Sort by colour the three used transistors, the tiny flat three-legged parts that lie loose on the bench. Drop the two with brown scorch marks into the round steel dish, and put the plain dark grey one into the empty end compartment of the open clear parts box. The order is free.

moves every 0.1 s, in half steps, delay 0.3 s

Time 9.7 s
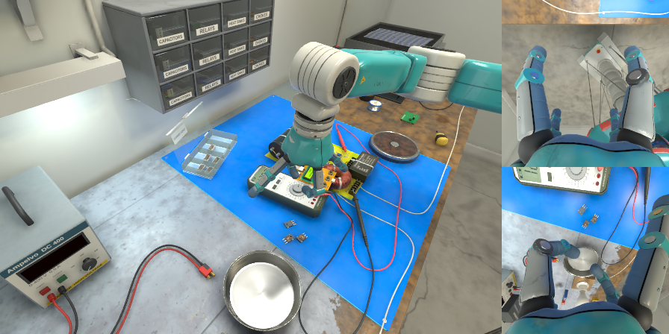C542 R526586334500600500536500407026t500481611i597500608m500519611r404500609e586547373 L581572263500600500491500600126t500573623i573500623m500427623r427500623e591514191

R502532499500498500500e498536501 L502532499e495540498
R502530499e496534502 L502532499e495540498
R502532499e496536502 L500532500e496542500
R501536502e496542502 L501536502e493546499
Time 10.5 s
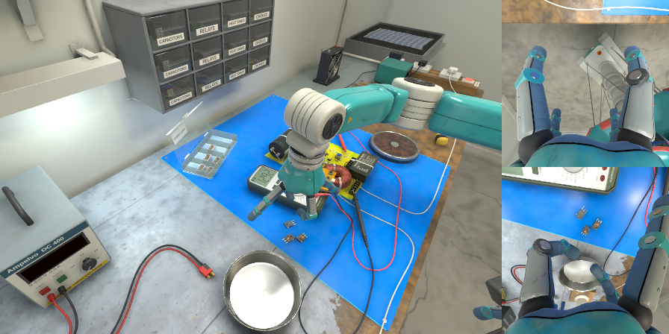C542 R526603334500600500537500407026t500481611i597500608m500519611r404500609e585564374 L581589263500600500491500600126t500573623i573500623m500427623r427500623e588533191

R503536501e497540504 L503538501e493544499
R503534501e496540502 L503534501e493542499
R502528499e496534502 L503528501e493538499
R502528499e496530502 L502528499e495538498
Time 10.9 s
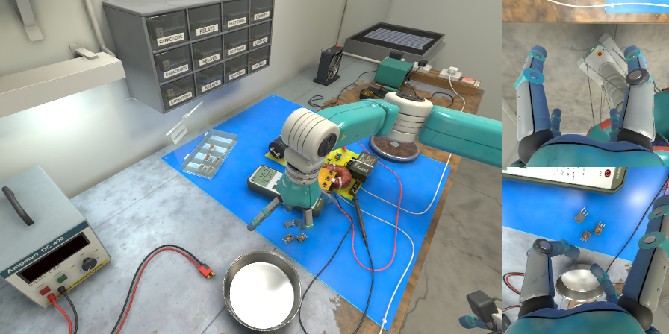C542 R526611334500600500537500407026t500481611i597500608m500519611r404500609e585572375 L581597263500600500491500600126t500573623i573500623m500427623r427500623e587542191

R503534501e496536505 L500534500e493544499
R501536502e496544505 L501538502e491548500
R500532500e495542503 L503534501e491548500
R502524499e495536503 L503524501e491542500
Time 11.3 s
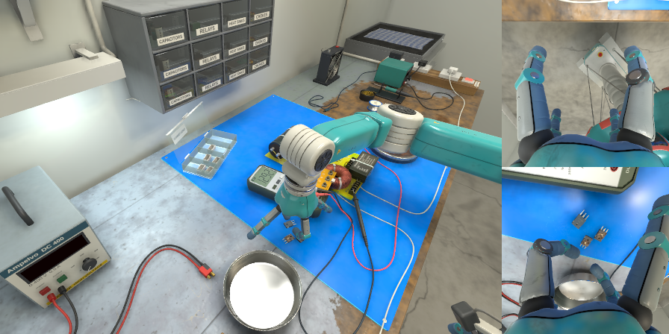C542 R526619334500600500537500407026t500481611i597500608m500519611r404500609e584580376 L581605263500600500491500600126t500573623i573500623m500427623r427500623e585551191

R503514501e497524504 L503514501e493530499
Re499510503 L503506501e496518500
R502496499
hold
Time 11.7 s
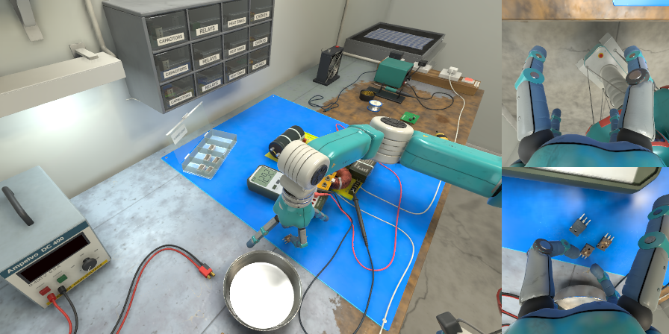C542 R526627334500600500537500407026t500481611i597500608m500519611r404500609e583589377 L581613263500600500491500600126t500573623i573500623m500427623r427500623e583561191

hold
L502500499
hold
R503502501500502500500
